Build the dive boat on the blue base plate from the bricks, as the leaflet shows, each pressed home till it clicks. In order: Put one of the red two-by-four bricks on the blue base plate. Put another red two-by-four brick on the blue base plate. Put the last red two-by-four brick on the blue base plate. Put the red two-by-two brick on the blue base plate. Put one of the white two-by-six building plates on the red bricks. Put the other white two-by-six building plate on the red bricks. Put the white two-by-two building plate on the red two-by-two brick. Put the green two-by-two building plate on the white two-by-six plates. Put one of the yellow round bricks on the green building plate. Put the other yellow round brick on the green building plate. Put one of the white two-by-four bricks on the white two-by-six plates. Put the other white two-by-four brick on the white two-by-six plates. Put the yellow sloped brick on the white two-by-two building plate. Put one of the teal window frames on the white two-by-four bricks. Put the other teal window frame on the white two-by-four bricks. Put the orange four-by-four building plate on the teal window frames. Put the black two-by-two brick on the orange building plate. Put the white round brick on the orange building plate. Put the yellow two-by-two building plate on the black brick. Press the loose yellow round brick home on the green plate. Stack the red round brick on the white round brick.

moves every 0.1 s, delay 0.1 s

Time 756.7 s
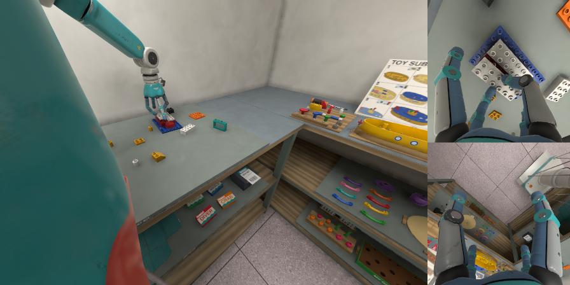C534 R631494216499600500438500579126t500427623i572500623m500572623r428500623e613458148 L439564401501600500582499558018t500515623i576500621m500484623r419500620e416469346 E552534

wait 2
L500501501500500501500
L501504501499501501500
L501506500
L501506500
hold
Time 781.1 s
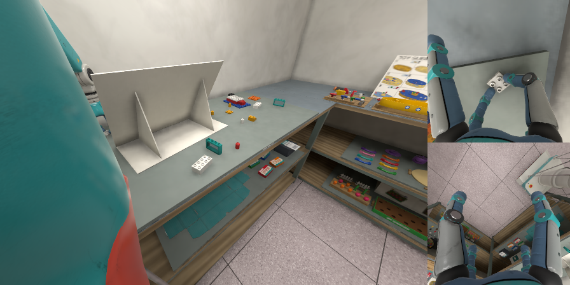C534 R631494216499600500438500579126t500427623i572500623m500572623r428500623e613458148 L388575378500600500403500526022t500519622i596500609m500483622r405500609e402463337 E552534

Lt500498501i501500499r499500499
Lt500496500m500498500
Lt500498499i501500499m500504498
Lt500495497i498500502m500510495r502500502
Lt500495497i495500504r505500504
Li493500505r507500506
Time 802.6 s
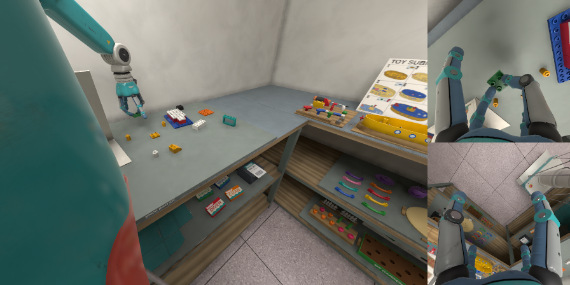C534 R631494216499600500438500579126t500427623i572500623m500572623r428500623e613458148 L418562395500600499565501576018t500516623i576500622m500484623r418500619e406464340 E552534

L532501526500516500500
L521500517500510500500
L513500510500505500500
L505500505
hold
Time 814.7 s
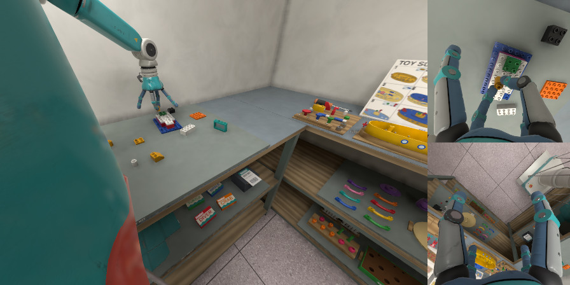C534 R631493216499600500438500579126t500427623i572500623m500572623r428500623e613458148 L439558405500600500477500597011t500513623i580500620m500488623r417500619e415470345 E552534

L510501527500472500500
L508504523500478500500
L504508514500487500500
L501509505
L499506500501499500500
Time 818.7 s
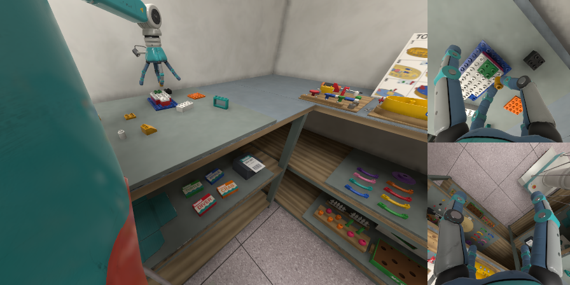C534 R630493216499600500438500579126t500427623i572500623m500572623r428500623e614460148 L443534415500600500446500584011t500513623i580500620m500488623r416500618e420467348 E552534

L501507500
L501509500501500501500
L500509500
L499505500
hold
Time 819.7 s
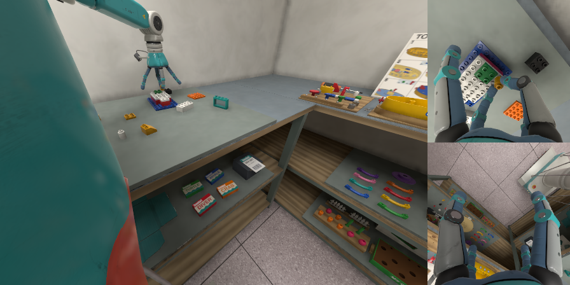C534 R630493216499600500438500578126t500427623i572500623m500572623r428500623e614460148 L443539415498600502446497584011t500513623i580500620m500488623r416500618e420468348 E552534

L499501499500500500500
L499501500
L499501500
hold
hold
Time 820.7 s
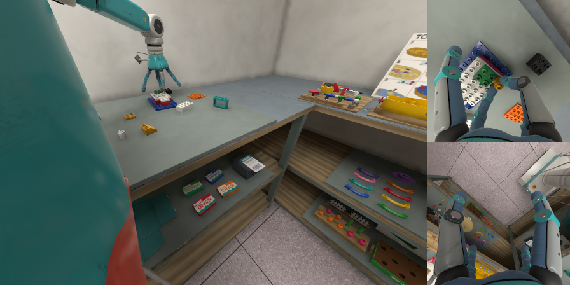C534 R630493216499600500438500578126t500427623i572500623m500572623r428500623e614460148 L443541416498600502446497584010t500512623i577500621m500489623r417500619e421469348 E552534

hold
hold
L499500500
L499497500t500492497m500514493r498500498
L500497500t500497499m500505498r499500499
Lt500501500m500499500r499500500
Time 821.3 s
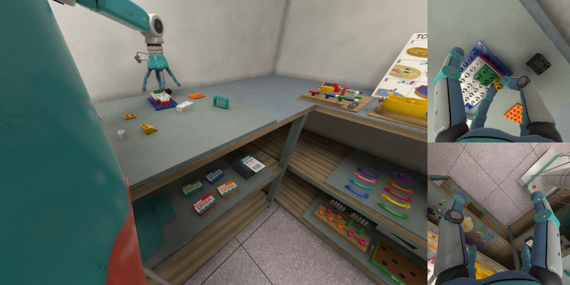C534 R630493216499600500438500578126t500427623i572500623m500572623r428500623e614460148 L443540415498600502446497584010t500513623i576500621m500488623r419500620e421469348 E552534

L500498499t500502499m500498499
Lt500503499m500497499
Lt500503499m500497499
Li503500499m500496500r498500499
Lt500501500i510500495r492500495
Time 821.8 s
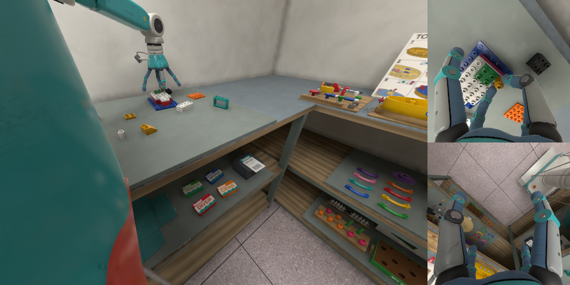C534 R630493216499600500438500578126t500427623i572500623m500572623r428500623e614460148 L443540415498600502446497584018t500516622i576500621m500485623r418500620e421469348 E552534

L499498500t500501501i512500494
L499493500i511500493r490500492
L499487499t500503500i511500492m500497500
L498481497500501500500t500502500i509500493
L496478493500503500500r496500497
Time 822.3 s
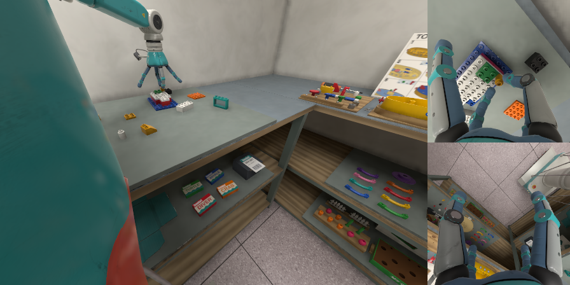C534 R630493216499600500438500578126t500427623i572500623m500572623r428500623e614460148 L443537415498600502446497584024t500519623i591500613m500482623r410500614e420468348 E552534

L489484482499507501500
L481494470499511502500i501500499
L474502460499516503500r497500497
L471505454498520503500r497500497
L470507451498523504500r497500497
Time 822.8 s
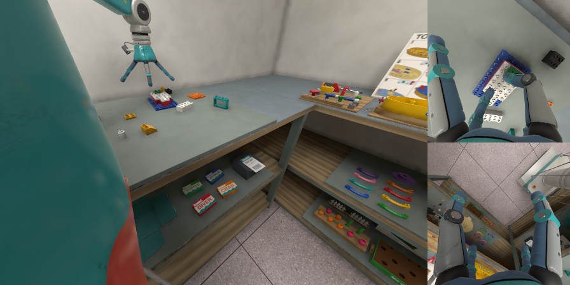C534 R630493216499600500438500578126t500427623i572500623m500572623r428500623e614460148 L432533398494600501468497595026t500520623i596500609m500480623r408500612e407450337 E552534

L470508450498525505500
L469508450498525505500r495500495
L469507451498525505500r497500497
L469507451499524504500r497500497
L470507452500522504500r497500497
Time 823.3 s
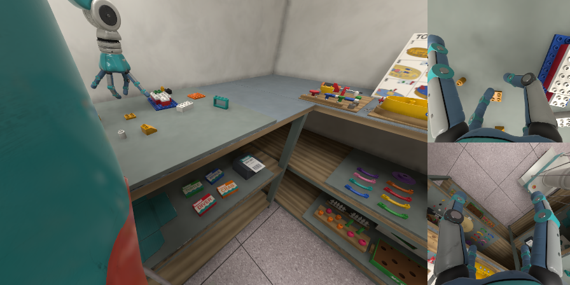C534 R630493216499600500438500579126t500427623i572500623m500572623r428500623e614460148 L415538372487599503513499599026t500520623i596500609m500480623r408500612e404431324 E552534

L473506457500517504500
L478505464500513503500r497500497
L485504476500508501500
L491502486499504501500
L495501493499502501500
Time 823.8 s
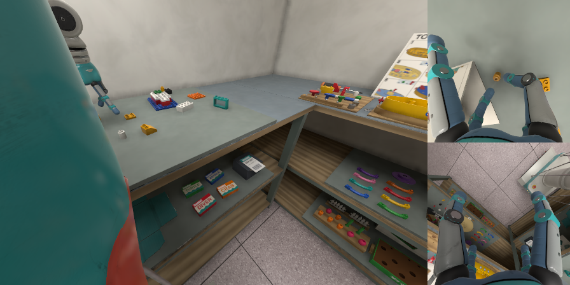C534 R630493216499600500438500578126t500427623i572500623m500572623r428500623e614460148 L406540356484598507533499594026t500520623i596500609m500480623r408500613e406424319 E552534

L498500497500501500500
hold
hold
L499501502
L499505504
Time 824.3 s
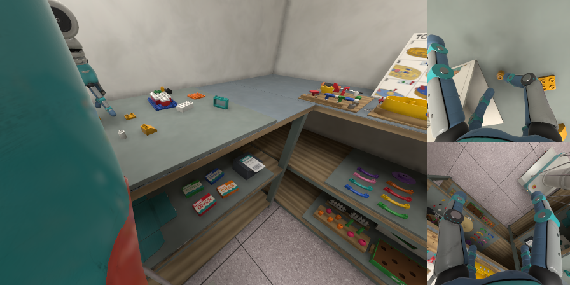C534 R630493216499600500438500578126t500427623i572500623m500572623r428500623e614460148 L405541355484598507535499594026t500520623i596500609m500480623r409500613e406424319 E552534

L499510503
L499514502
L499513501
L499508501t500496500m500503500r495500496
L500503500t500495500m500504500
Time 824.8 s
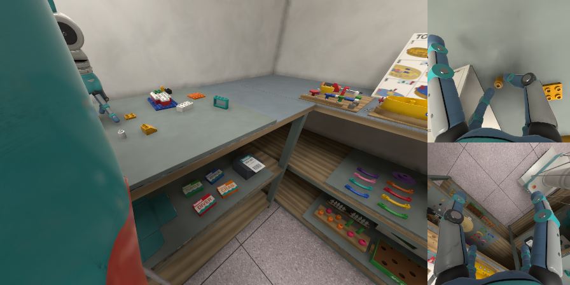C534 R630493216499600500438500578126t500427623i572500623m500572623r428500623e614460148 L404547356484598506535500594026t500520623i596500609m500480623r409500613e406428323 E552534

Lt500495500m500504500
L500499499499500500500t500495500m500505500
Lt500495500m500505500
L499499500t500495500m500505500
Lt500498500m500501500
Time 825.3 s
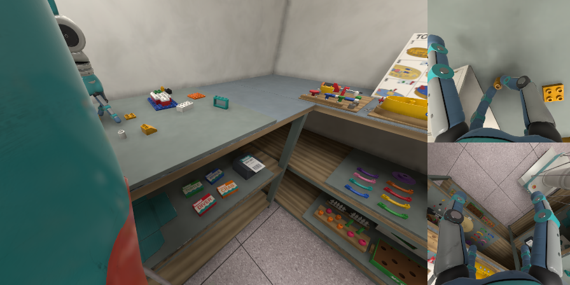C534 R630493216499600500438500579126t500427623i572500623m500572623r428500623e614460148 L405548356483598506535500594013t500512623i596500609m500485623r404500609e406429323 E552534

Lt500497498i499500501m500506497r501500500
Lt500495497i495500504m500509495r503500503
Lr506500505
L500498500t500493497i495500504m500509496r505500504
L500493500i495500504r505500504
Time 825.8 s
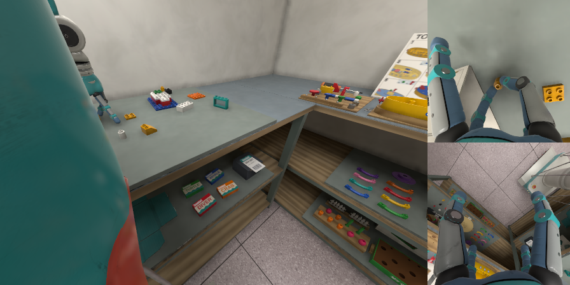C534 R630493216499600500438500578126t500427623i572500623m500572623r428500623e614460148 L404547356483598506535500594011t500511623i591500612m500487623r409500613e406429323 E552534

L501488501i495500504r504500503
L508486507t500494497i494500504
L515486515500499500500e496500497
L520482520500496500500i496500502
L522475522500493499500i496500502r501500501
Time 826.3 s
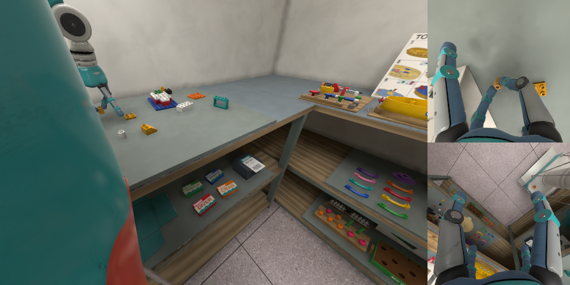C534 R630493216499600500438500578126t500427623i572500623m500572623r428500623e614460148 L410541362483598505532500595011t500511623i584500617m500486623r413500616e405427321 E552534

L517470520500490499500i496500502
L512471520500486500500
L513479531500479500500
L517488544500473500500i498500501
L521495553500469499500
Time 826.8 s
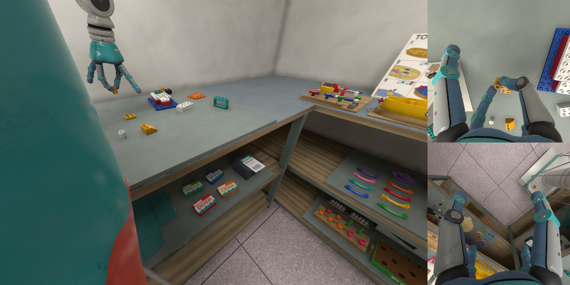C534 R630493216499600500438500579126t500427623i572500623m500572623r428500623e614460148 L419529378483598500501500600011t500511623i580500619m500486623r414500617e405431325 E552534

L522498556501468499500
L521499556501469500500
L519499553500472500500
L515502542500479500500
L511505530500486500500
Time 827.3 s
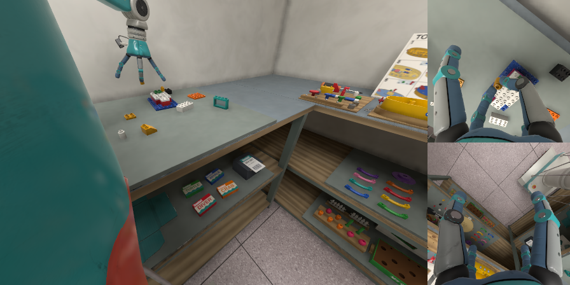C535 R630493216499600500438500578126t500427623i572500623m500572623r428500623e614460148 L430529405485599491452501588011t500511623i579500620m500486623r414500617e413462343 E552534

L506507516501493501500
L501510505
hold
L499502499500500500500
L500499500
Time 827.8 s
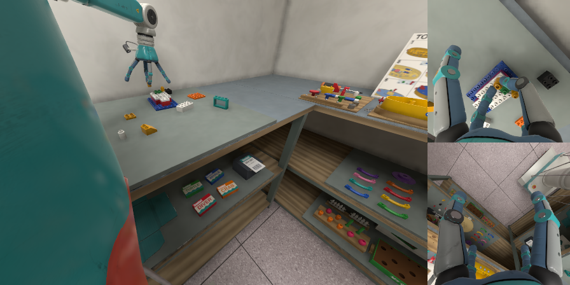C534 R630493216499600500438500579126t500427623i572500623m500572623r428500623e614460148 L432533410485598491446500584011t500511623i579500620m500486623r414500617e418468347 E552534

hold
hold
L500500498
L501503498500500501500
L501508499500500502500
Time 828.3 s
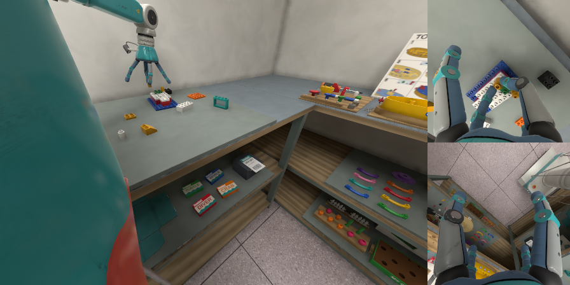C534 R630493216499600500438500578126t500427623i572500623m500572623r428500623e614460148 L432533410485598491446500584011t500511623i579500620m500486623r414500617e418468347 E552534

L501512500500500502500
L500510500
L500506499
L499502499
hold
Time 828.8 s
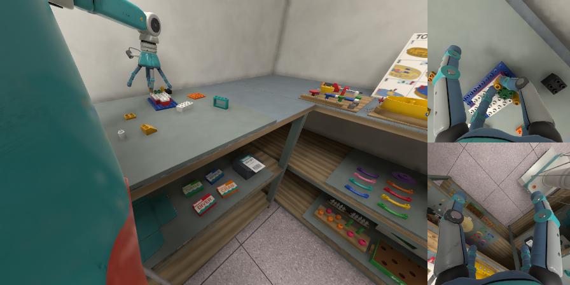C534 R630493216499600500438500578126t500427623i572500623m500572623r428500623e614460148 L433538410483598491446499584011t500511623i579500620m500486623r414500617e419471347 E552534

hold
hold
L501500500499500500500
L501501500
L501501500
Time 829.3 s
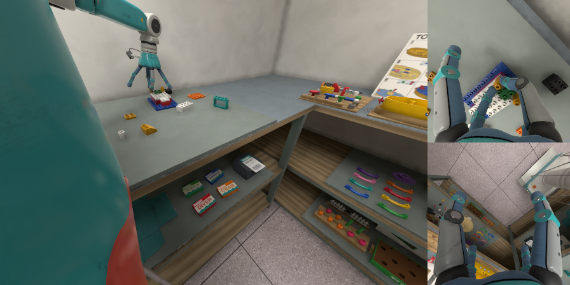C534 R630493216499600500438500578126t500427623i572500623m500572623r428500623e614460148 L433539410483598490446499584011t500511623i579500620m500486623r414500617e420472348 E552534

L500501500
L500502500
hold
hold
L499504500t500494497m500512495
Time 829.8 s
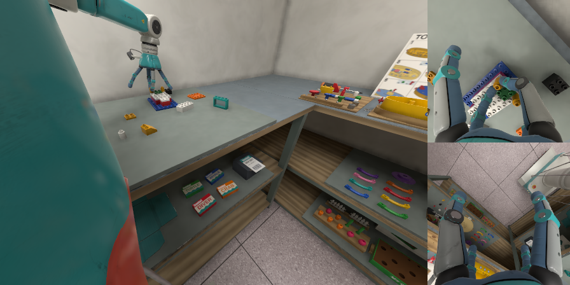C534 R630493216499600500438500578126t500427623i572500623m500572623r428500623e614460148 L433539410483598490446499584011t500510623i579500620m500486623r414500617e420472348 E552534

L499506500t500490494i499500501m500517491
L499507500i498500501m500518490r501500500
L499506500t500490494i497500501
L498504499i497500501m500517491
hold
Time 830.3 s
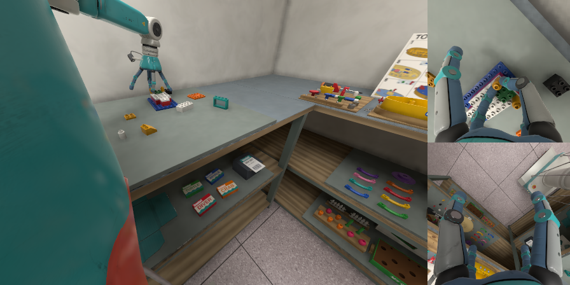C534 R630493216499600500438500578126t500427623i572500623m500572623r428500623e614460148 L433541410483598490446499584009t500510622i576500621m500487622r418500619e420473348 E552534

hold
L499500499
L500497499t500492496m500512494r497500498
L500496500t500497498m500504498r499500499
Lt500501500m500499500r499500500
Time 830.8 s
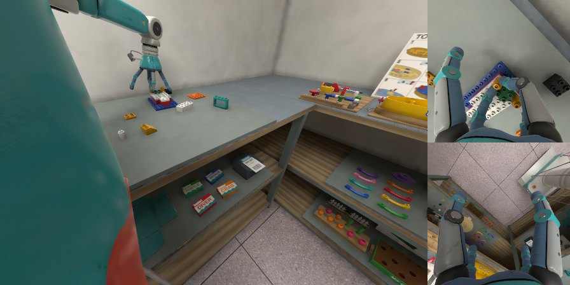C534 R630493216499600500438500578126t500427623i572500623m500572623r428500623e614460148 L433540410483598490446499584010t500511623i576500621m500487623r419500620e420472348 E552534

Lt500502500m500498500
L499499499t500503500m500497500
hold
Lt500503500i503500499r498500499
Lt500503500i510500495r492500495
Lt500503500i512500493m500499500
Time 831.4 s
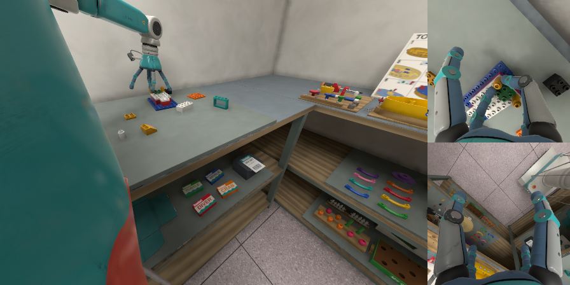C534 R630493216499600500438500578126t500427623i572500623m500572623r428500623e614460148 L433540410483598490446499584018t500515623i578500621m500484623r417500619e420472348 E552534

Li511500493m500499500r490500492
L500497500i510500493
L500492500i508500494
L500485500t500505500i506500495m500495500r496500497
L500476499i504500497
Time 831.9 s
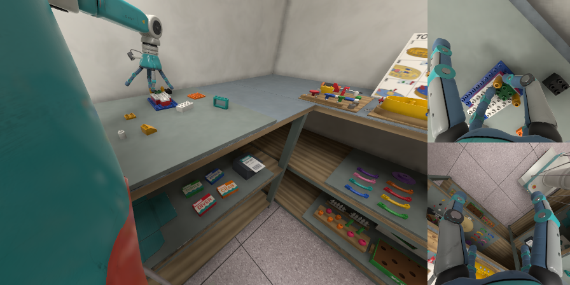C534 R630493216499600500438500578126t500427623i572500623m500572623r428500623e614460148 L433539410483598490446499584021t500518623i592500612m500483623r410500614e420472348 E552534

L503471497500499500500
L513479490501496499500r497500497
L526492482502493497500r497500497e490485494
L538503474503488495500m500499500r497500497e489486493
L546509468505485494500
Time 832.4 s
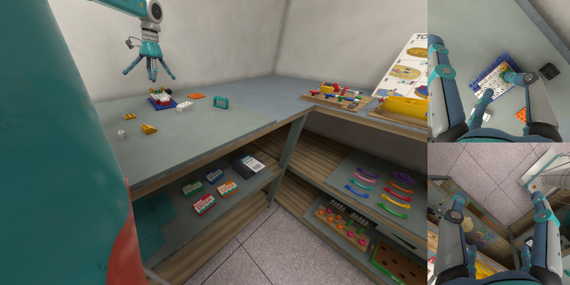C534 R630493216499600500438500578126t500427623i572500623m500572623r428500623e614460148 L439530406485598490442499581031t500522623i596500609m500478623r408500612e417465346 E552534

L550513465505483493500
L550513465505482493500
L546512468505484494500
L539509473504488496500
L528506480503492497500
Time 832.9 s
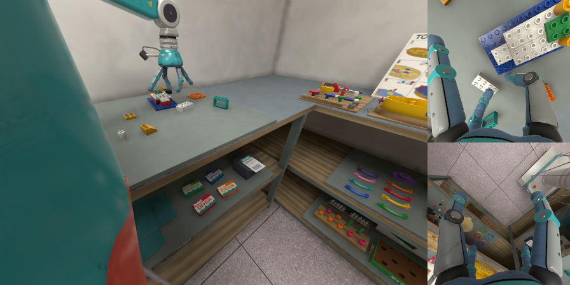C534 R630493216499600500438500578126t500427623i572500623m500572623r428500623e614460148 L465536388497600497420499561031t500522623i596500609m500477623r408500612e414462344 E552534

L517504488
L507501495500498499500
L502499498
hold
hold
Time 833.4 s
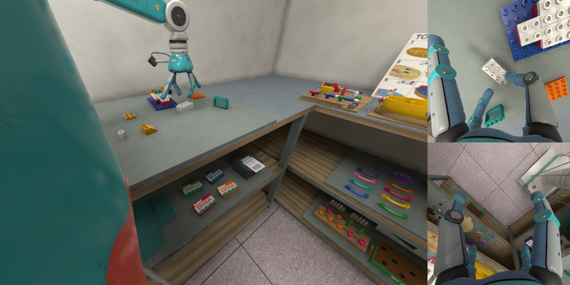C534 R630493216499600500438500578126t500427623i572500623m500572623r428500623e614460148 L473538383500600499416500554032t500522623i596500609m500477623r408500612e415463345 E552534

L499502499
L499506498501501500500
L499513497501502500500
L498517498
L499515499500501500500
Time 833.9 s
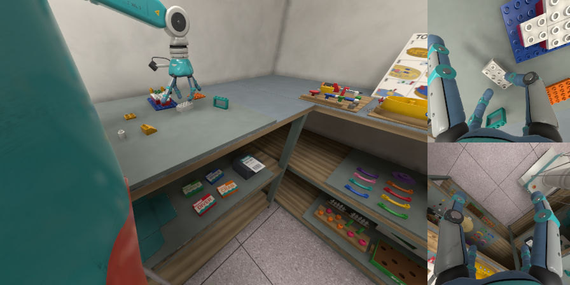C534 R630493216499600500438500578126t500427623i572500623m500572623r428500623e614460148 L473543382500600500417500556032t500522623i596500609m500477623r408500612e415465345 E552534

L499509500
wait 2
L500499499
hold
Lt500497500m500504500
Lt500491500
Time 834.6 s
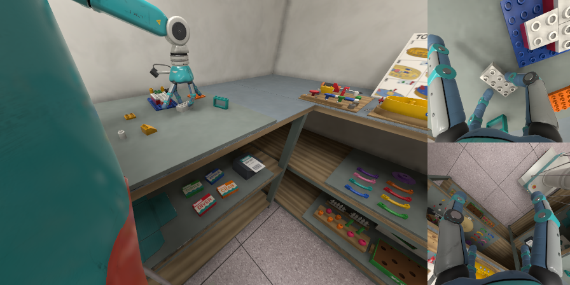C534 R630493216499600500438500579126t500427623i572500623m500572623r428500623e614460148 L473546382500600500417500556031t500522623i596500609m500477623r408500612e415467345 E552534

Lt500496500m500505500
Lt500495500m500505500
Lt500499500m500501500
Lt500495498i499500501m500506497r497500497
Lt500494497i497500503m500508496r499500500
Lt500493497i495500504m500509496r502500501
Li493500505m500509496r503500503
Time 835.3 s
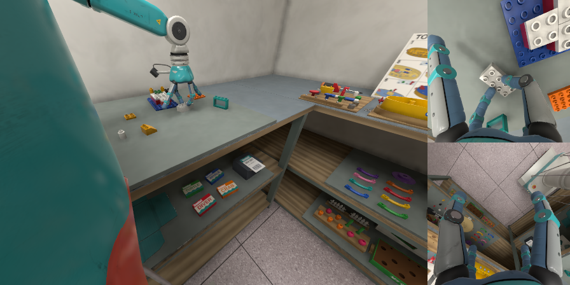C534 R630493216499600500438500578126t500427623i572500623m500572623r428500623e614460148 L473546382500600500417500556019t500515622i595500610m500483622r408500612e415467345 E552534

Li495500504r505500504
L499498500i495500504r506500504
L499493500t500494497i494500504
L499486500
L497475501500503500500r505500503
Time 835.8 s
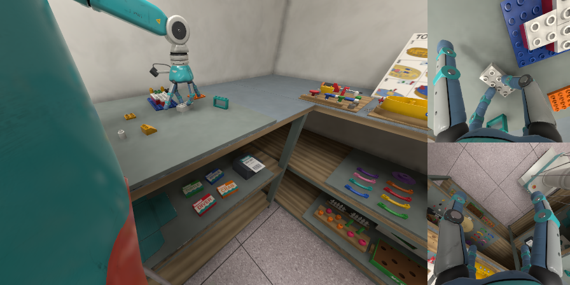C534 R630493216499600500438500578126t500427623i572500623m500572623r428500623e614460148 L473544382500600500417500556018t500515623i586500617m500483622r415500617e415465345 E552534

L494466504500507500500i496500502r506500503
L487465509500510500500i495500503r506500503
L478470514500511500500
L468478521500513500500i496500502r504500502
L461486526500515500500
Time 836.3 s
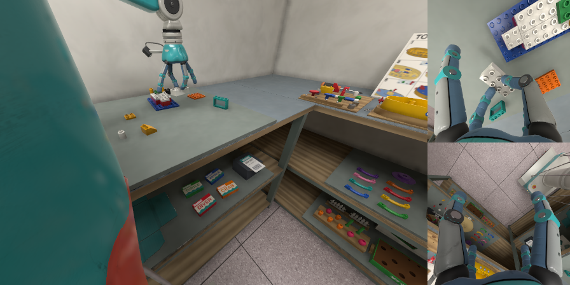C534 R630493216499600500438500578126t500427623i572500623m500572623r428500623e614460148 L468530386500600500425500566018t500515623i580500620m500483622r421500620e412458342 E552534

L457493530500516500500
L457498530500515501500i498500501
L464500524500511501500
L474502516500507501500
L486506509501504500500
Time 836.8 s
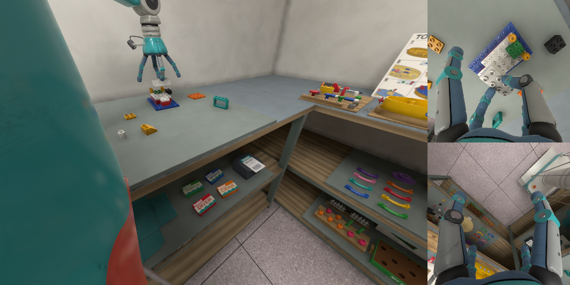C534 R630493216499600500438500578126t500427623i572500623m500572623r428500623e614460148 L446527401500600500445500583018t500515623i576500622m500483622r424500622e410456341 E552534

L495509503
L499506500
hold
hold
hold
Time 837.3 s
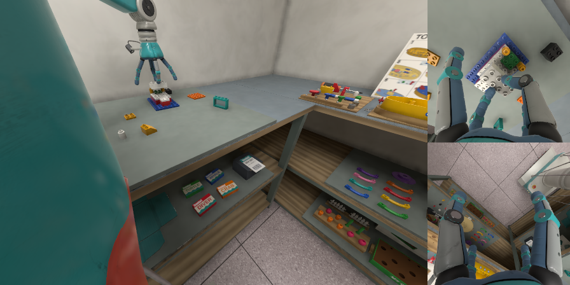C534 R630493216499600500438500578126t500427623i572500623m500572623r428500623e614460148 L444531403500600501447500585018t500515623i576500622m500483622r424500622e410457341 E552534

hold
L498501501
L497503502499500500500
L498509502
L499513501
L499511500
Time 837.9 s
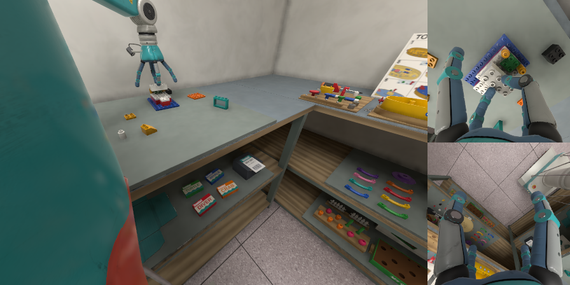C534 R630493216499600500438500578126t500427623i572500623m500572623r428500623e614460148 L443534403500600500447500585018t500515623i576500622m500483622r424500622e410459342 E552534

L499507499
hold
hold
L500499500
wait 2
L499499500500500499500
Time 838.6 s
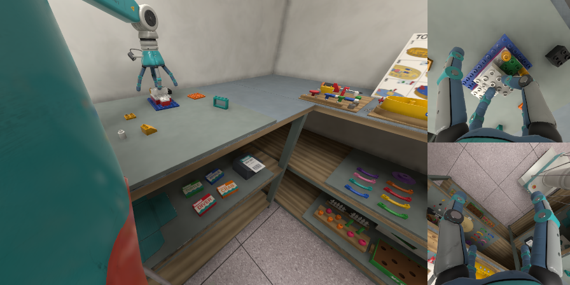C534 R630493216499600500438500578126t500427623i572500623m500572623r428500623e614460148 L443537403500600500447500585018t500515623i576500622m500483622r424500622e411461342 E552534

L499500501
L499501501499500499500
L499501500
L499501499
L499501499
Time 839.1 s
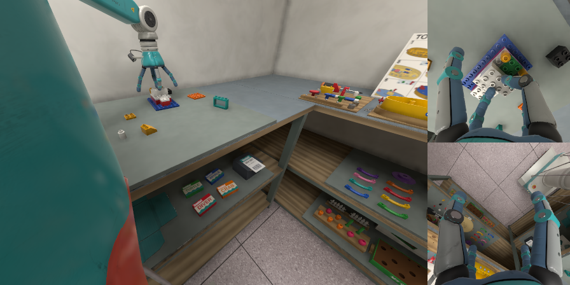C534 R630493216499600500438500578126t500427623i572500623m500572623r428500623e614460148 L443537404501600499447502585018t500515622i576500622m500483622r424500622e411461343 E552534

hold
hold
L500504500t500489495i502500499m500516492r498500499
L500506500t500483490m500525485
L500509499t500481489i501500499m500527483r499500499
L499511499i499500500r501500500
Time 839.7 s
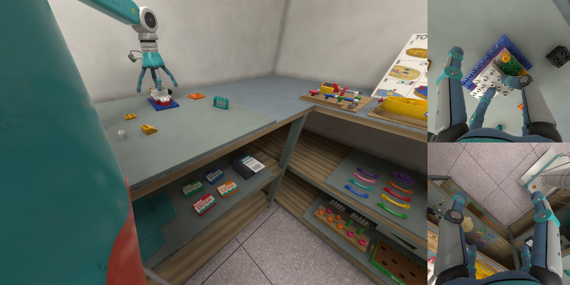C534 R630493216499600500438500578126t500427623i572500623m500572623r428500623e614460148 L443538404502600499447501585018t500514622i577500621m500483622r423500621e411462343 E552534

L499514499
L500516500r501500501
L499515499
L500514499
hold
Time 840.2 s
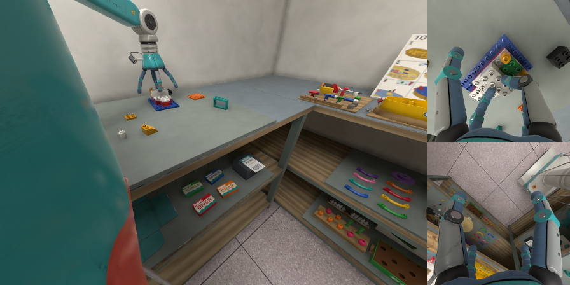C534 R630493216499600500438500578126t500427623i572500623m500572623r428500623e614461149 L443538404502600500447501585018t500514622i576500622m500482622r424500622e411463343 E552534

hold
L500510500
L500506500
L500502500
L500499500t500482489
L500498499t500487492i505500498m500522488r495500497
L500497499t500497498i514500492m500509496r486500492
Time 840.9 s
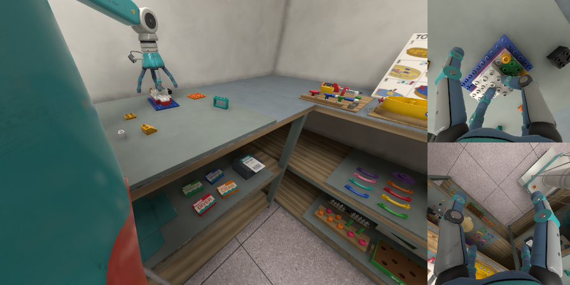C534 R630493216499600500438500578126t500427623i572500623m500572623r428500623e614460148 L443538404501600499447502585018t500514622i576500622m500482623r424500622e411462343 E552534

L500492499t500504501i512500493m500499500r486500491
L500485500t500508501i513500491m500495501r489500493
L500476499500501500500t500517501i510500492m500484501r490500492
L502470497500502500500t500522501i508500494m500478501
L510475487500506500500t500522500m500477500
